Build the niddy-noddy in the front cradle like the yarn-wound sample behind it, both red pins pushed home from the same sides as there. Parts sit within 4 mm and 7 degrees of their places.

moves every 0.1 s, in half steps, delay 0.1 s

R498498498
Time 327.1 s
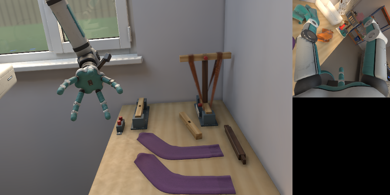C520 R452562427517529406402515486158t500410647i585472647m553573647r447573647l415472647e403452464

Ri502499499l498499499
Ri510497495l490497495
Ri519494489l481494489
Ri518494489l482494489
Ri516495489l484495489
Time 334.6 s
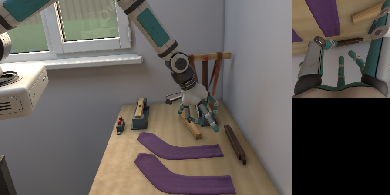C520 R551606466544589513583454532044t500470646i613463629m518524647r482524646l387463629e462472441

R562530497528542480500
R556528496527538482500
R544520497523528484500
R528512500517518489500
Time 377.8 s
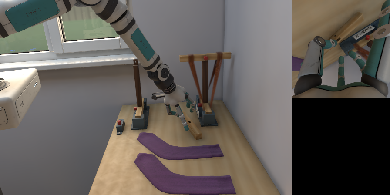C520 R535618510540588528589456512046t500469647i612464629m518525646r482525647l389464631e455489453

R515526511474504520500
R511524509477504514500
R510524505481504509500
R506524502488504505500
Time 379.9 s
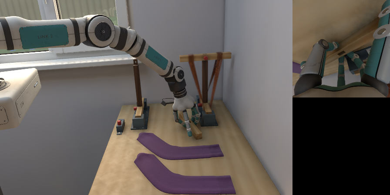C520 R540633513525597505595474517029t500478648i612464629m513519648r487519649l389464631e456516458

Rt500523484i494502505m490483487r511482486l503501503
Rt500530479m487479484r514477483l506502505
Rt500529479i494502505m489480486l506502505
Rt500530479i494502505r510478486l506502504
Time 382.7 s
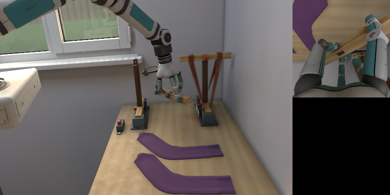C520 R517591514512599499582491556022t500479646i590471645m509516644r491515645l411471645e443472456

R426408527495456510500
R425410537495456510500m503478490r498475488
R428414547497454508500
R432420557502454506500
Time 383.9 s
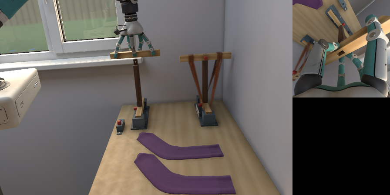C520 R482552549501600506508494600022t500479646i590471645m510515644r490515645l411471645e426463463

Rm506478491r494475489
hold
hold
hold
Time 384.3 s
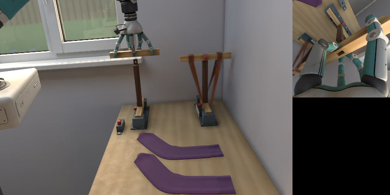C520 R481552550501600506507494600023t500479646i590471645m510515644r489515645l411471645e426463464

hold
Rt500532477m507478491r494475489
R498498496
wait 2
Rm508477491
hold
R498500498502500500500
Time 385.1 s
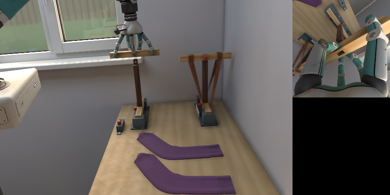C520 R481552550501600506507494600023t500479646i590471645m512515645r489515645l411471645e426463463

R498504498504498500500
R496504496504498498500
R496504496
R498504496
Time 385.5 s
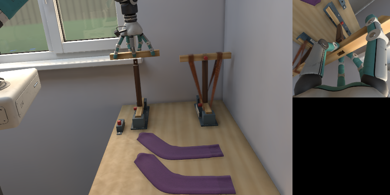C520 R481554550501600508506492599024t500479646i590471645m512515645r489515645l411471645e426462463

R498504498
R498506498
R498506498
R498508496
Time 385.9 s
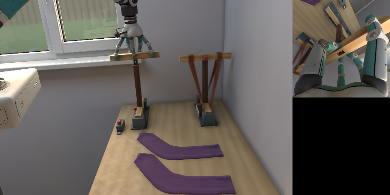C520 R481556550502600508506492599024t500479646i590471645m512515645r489515645l411471645e426463463

R498508496t500532476m506477489r493476489
R498508496
R498508496
R498508496
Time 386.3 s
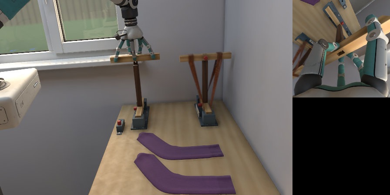C520 R481558550501600508506492600024t500479646i590471645m512515645r489515645l411471645e426464464

R496506498
R496506498
R498506498
R498508496
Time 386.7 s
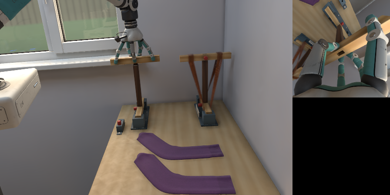C520 R481560550501600508506492600024t500479646i590471645m512515645r489515645l411471645e426464464

R498508496
R498508496
R498506498
hold
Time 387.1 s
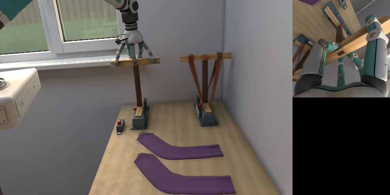C520 R481562550502600508506492599024t500479645i590471645m512515645r489515645l411471645e427465465

hold
Rt500525484m502483493r497482493
Rt500509495m500495498r500495498
R498500496t500499500m501500500r499500500
Rm501500500r499500500
Rm501500500r499500500
Rt500500499m501500500r499500500
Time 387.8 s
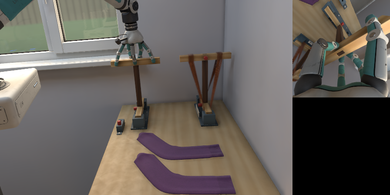C520 R481562550502600508506492599028t500477646i590471645m512517645r488517646l411471645e427465465

Rt500498500m503502500r497502500
Rt500494500i508498496m505505500r494506500l492497496
Rt500493501i513496492m505506501r494507500l487495492
Rt500496501i513496492r496505501l487496492
Ri513496491m501502501r499502501l487496491
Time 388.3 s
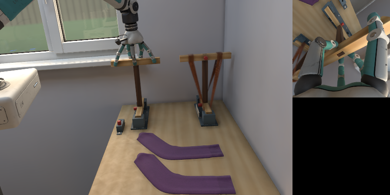C520 R481563550501600508506492600041t500470646i598468640m517522646r483523646l402468640e427465465

R498490498t500501500i511496492
R498484496i508497493l493497495
R496472496l494498495
R496462494i503499497
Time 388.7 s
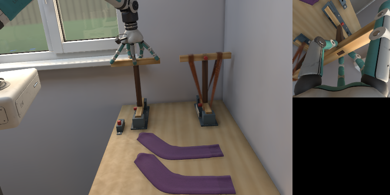C520 R481561550501600508506492599043t500471646i610464632m518523647r483524647l391464632e426464464

R499456488502500500500
R502460478506500500500
R505478464510502503500i504499497l499500499
R506500450514502505500
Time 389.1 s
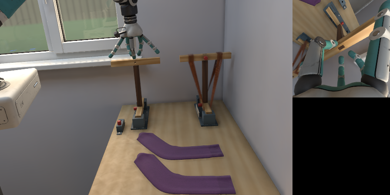C520 R482553547501599511506489599043t500471646i611464631m518523647r483524647l388464630e425458459

R506524438518504505500i502500498
R503540428520506503500
R496552421520508499500
R486562423518510495500
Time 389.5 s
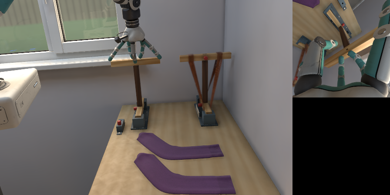C520 R483559534499597524510476597043t500471646i613464629m518523647r483524647l387464629e425449448

R471572428517510493500
R461580433513508489500
R448586438507504482500
R440590446502502478500
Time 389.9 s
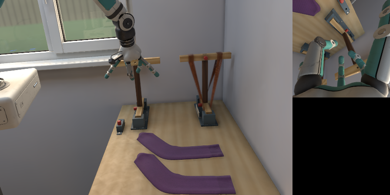C520 R477576520508593535514465592043t500471646i613464629m517523647r483524647l387464629e422445444

R429592457496498474500
R424590464492492471500
R428578473494488471500
R435566477494488475500
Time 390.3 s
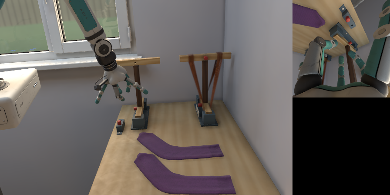C520 R464593512522592533506465594043t500471646i613464629m517523647r483524647l387464629e420447450

R453548485495490482500
R471528490497492488500
R484512493
R494502496500498498500
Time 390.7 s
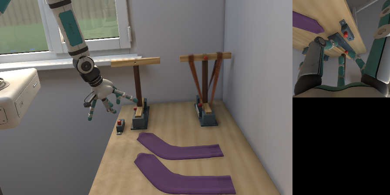C520 R453605509533589531493469595043t500471646i613464629m517523647r483524647l387464629e416453459

hold
hold
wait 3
R500500500
hold
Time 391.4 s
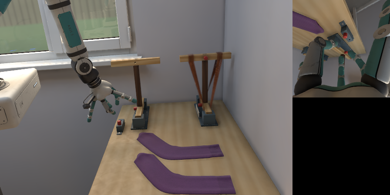C520 R453605509534589532493469595043t500471646i613464629m517523647r483524647l387464629e416453459

R498498498
hold
hold
R502506500500502506500t500503500m498498500r502497500
R504514506497502512500t500504500m497496500r503496500
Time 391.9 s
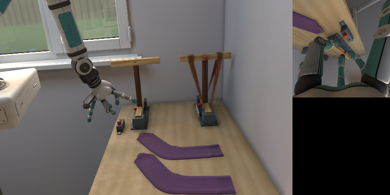C520 R453605509533589532493469595042t500471646i613464629m517523647r483524647l387464629e417453459

R507528515495504520500t500501500m499499500r501499500
R511540521492504529500t500507497i497500502m496495497r504494497l502500502
R513548521490504533500t500501500i500499500m499499500r501499500l500499500
R513548519490504533500t500502499i500500501m498498499r502497499l500500501
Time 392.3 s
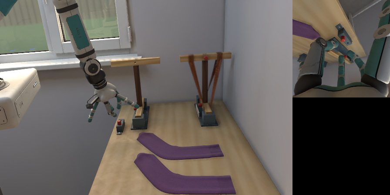C520 R455613513518595526501473596032t500476645i612464630m514519645r486519646l388464630e424461463

R511544515492502525500t500506497i496502504m496495497r504494497l504502504
R505538510495502516500t500513493i494502505m493490494r507490494l506502505
R500530504497500508500t500510496i494502505m494492496r506492496l508503507
R498522500t500492505i504499497m504505504r496506504l495498495
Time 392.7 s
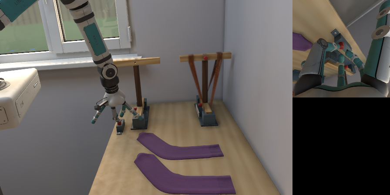C520 R456622516502598520507479598015t500485641i608465633m509513642r491512642l394466635e430470466

R500514500t500489506r494509505l491497492
R500508498t500491505
Ri502499498
R498498498l498499498
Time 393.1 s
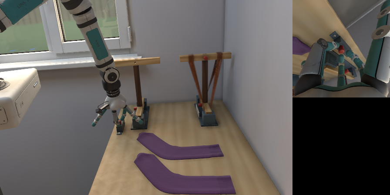C520 R457625516502598520506480598030t500476646i612464630m514519646r487519646l389464631e430472467

hold
R498498498
Rt500503500m499498500r501499500
Rt500506500m497496500r503496500
Rt500509500m495493500r505493500
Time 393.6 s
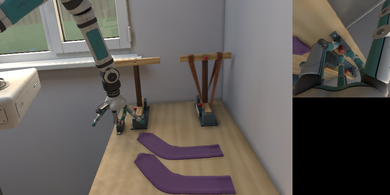C520 R457625516502598520506479598029t500478647i613463629m514518647r487519647l387463629e430472467

Rt500510500m493491500r506491500
Rt500506500m496495500
hold
Rt500511493i498501502m494492494r506493494l501501501
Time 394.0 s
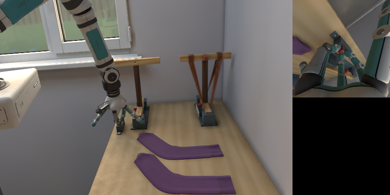C520 R457625516502598520506479598015t500485648i613463629m510513648r490513648l387463629e430472467

Rt500520487i494502505m489485489r510486489l504502504
Rt500522485m488484487r511485487l507502506
Ri494502505r511484488
Rt500522485i494502505m488483486r512483487l506502505
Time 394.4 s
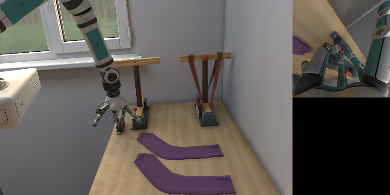C520 R457626516502598520506480598012t500487646i607465634m509512647r491512646l393465634e430472467

Rt500523483i494502505m487482485r513482486l506502505
Rt500524483i494502504m487481485r514482486l506502505
Rt500525482i494502504r514482485l505502504
R498492500i493502504m486480484r515481484l503501502
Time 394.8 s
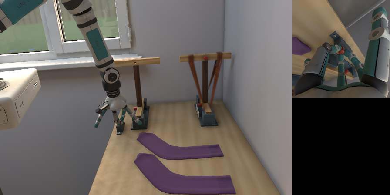C520 R457626516502598520506480598012t500488646i600468639m508512646r491512646l399467639e430472467

R498484500i493502504
R498474498i494502504
R500464498i495502503
R500456498
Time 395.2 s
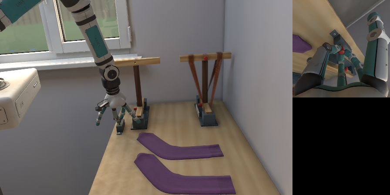C520 R457621516502598520506480598012t500488646i593470644m508512646r491512646l403469642e429468465

R498450500502502502500
R500450498502510504500
R502452496501520508500
R506456498503532514500
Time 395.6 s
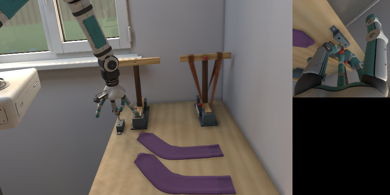C520 R457611517500598521514479597012t500488646i591471645m508512646r491512646l403469642e427461461

R508460499505542520500
R510464501506550525500
R512466501506554529500
R512468501508556533500
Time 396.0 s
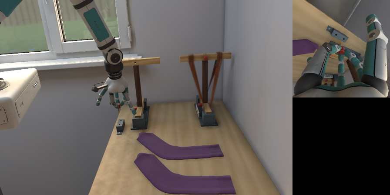C520 R459603517492596526551481584012t500488646i591471645m508512646r491512646l403469642e429458456

R512466503510556533500
R512466501510554533500
R512466501510554535500
R510468501509552537500
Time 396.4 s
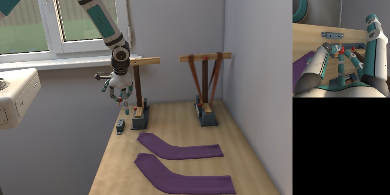C520 R462596518482590538584494554012t500488646i591471645m508512646r491512646l403469642e432456451

R512468503509552537500
R512468501511550537500
R512468501513550539500
R512468501513550541500
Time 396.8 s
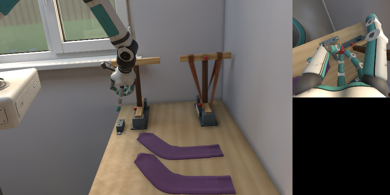C520 R464589520475580554597517519012t500488646i591471645m508512646r491512646l403469642e435455447

R514468503513548541500
R514468503513546541500
R514468503515546543500
R514468503515546543500
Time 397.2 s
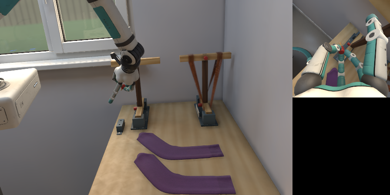C520 R468582521474566571588547489012t500488646i591471645m508512646r491512646l403469642e439456443

R514468503517544543500
R514468503519542543500
R514468503519542545500
R518468505519542545500
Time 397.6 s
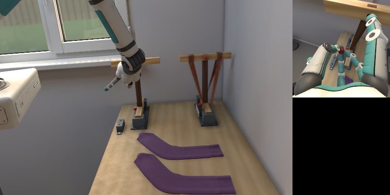C520 R471575523480548585560575472012t500488646i591471645m508512646r491512646l403469642e441456441

R518468505521540546500
R518468507523540546500
R520468507525538544500
R520470505525534540500
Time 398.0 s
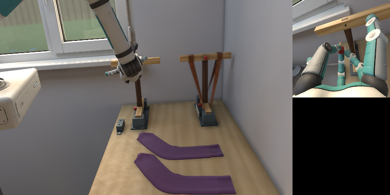C520 R476568525494529596522594473012t500488646i591471645m508512646r491512646l403469642e443458441

R518474503522528534500
R512482503516520523500
R506488500511512515500
R502494498506506506500
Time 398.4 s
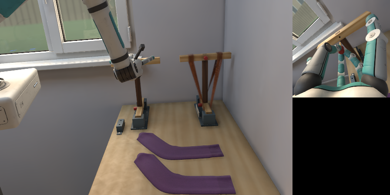C520 R480564527506517598500599483012t500488646i591471645m508512646r491512646l403469642e443459442

hold
Ri499500500m486479483r516481483
hold
hold
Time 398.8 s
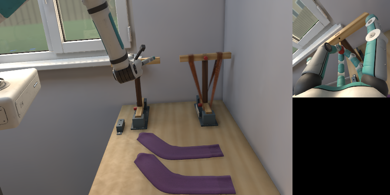C520 R480564527506516599499599484012t500487646i590471645m509512646r492512646l403469642e443460442

R500496502
R500496506
R499496508498500500500
R499498508
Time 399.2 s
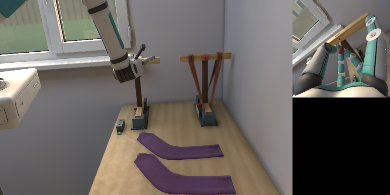C520 R480563528506517598499599484012t500487646i590471645m509512646r492512646l403469642e443459443

R499496508
R497498508500498500500
R497496508
R499496508
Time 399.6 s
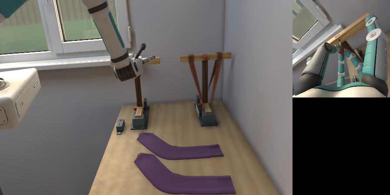C520 R480563530506517598499599483012t500487646i590471645m509512646r492512646l403468642e442460444

R499496508498500500500
R499498508
R499496508
R500498506
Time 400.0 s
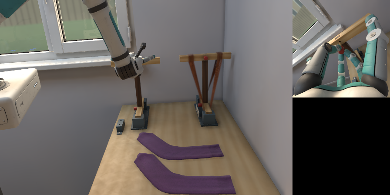C520 R481563533506518598499598482012t500487646i590471645m509512646r492512646l403468642e442460445

R500498506
R497498508
R497498508
R499498508
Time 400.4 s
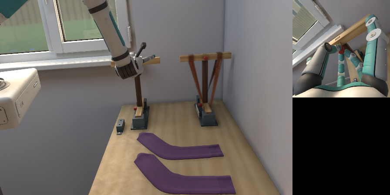C520 R481563535506518598499598482012t500487646i590471645m509512646r492512646l403468642e441460446

R499498508
R499498508
R499498508
R499498510
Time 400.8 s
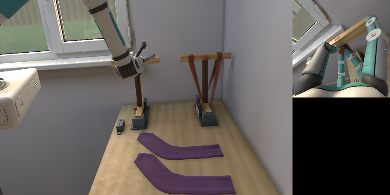C520 R481563537505518598499598482012t500487646i590471645m509512646r492512646l403468642e441461447

R499498510
R499498510
R497498508
R497498508
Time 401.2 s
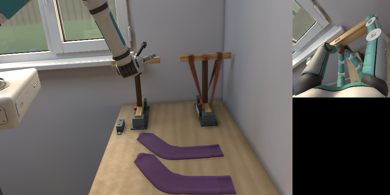C520 R481563540506518598499598482012t500487646i590471645m509512646r492512646l403468642e441462448

R499498508
R499498510
R499496510
R499496510
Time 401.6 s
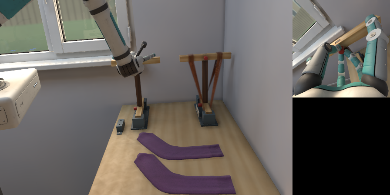C520 R481563542505518598499598482012t500487646i590471645m509512646r492512646l403468642e441462449

R499498508
R499498508
hold
hold
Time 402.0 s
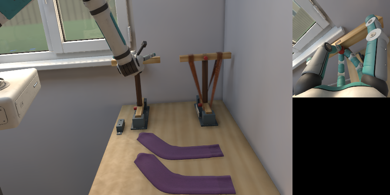C520 R481563544506518598499598482012t500487646i590471645m509511646r492512646l403468642e440463450

Ri499500500m485479483r514480484
hold
Rt500520487m488484488r511485489
R498498494t500507496i501500500m496494496r504495496l499500500
R497498488t500499500m501500500r501500500
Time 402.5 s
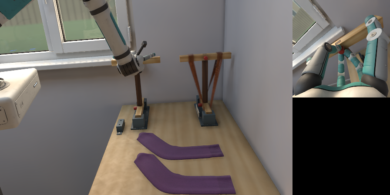C520 R481563544506518598499598482012t500487646i589471645m509512646r491512646l402468642e440463450

R497498488m501500500r500501500
R499496488m501500500
Rt500500499m500501499r500501499l501500501
Rt500497499i501500499m501502499r499502499l500500501
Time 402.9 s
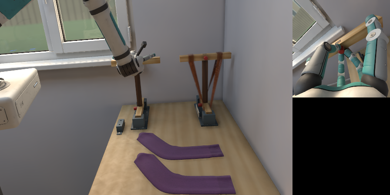C520 R481563542506518598499598482017t500485647i590471645m510513647r490514647l402468641e441462449

Rt500492499i508497495m504505499r496506499l495498496
Rt500489500i513496492m506508500r493509500l493497494
R497498492t500488501i513496492m507509501r492510501l488496491
R497498484t500489501i511496492m506510501r492509501l488496490
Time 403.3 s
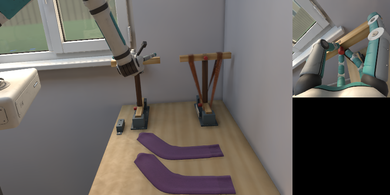C520 R481563542506518598499598482032t500476646i599468640m514519646r486520646l401467640e441462449

R498496474t500489501i509497493m506509501r493509501l492497493
R497492464t500491500i507497494m505508500
R495482452l496499497
R496472444i503499497
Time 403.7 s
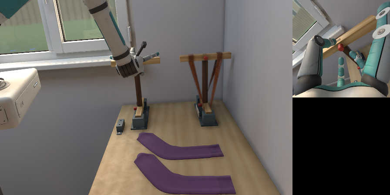C520 R481562536506518598499598482057t500463647i609464632m521529647r478530647l395465636e441459445

R495460437
R497450436i502500499l496499497
R496450442l496499496
R495456452500498500500i501500500l496499496
